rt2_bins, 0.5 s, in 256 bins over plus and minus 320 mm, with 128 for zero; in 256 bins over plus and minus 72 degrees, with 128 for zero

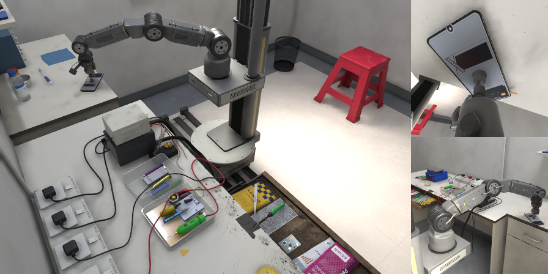R 657 -261 48, 0 0 -100, 67 -74 0, 0. Base. Camera 933 1158 863, -42 -61 -67, -82 57 -1

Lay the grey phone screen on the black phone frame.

0 128 128 128 128 128 128 0 128 128 128
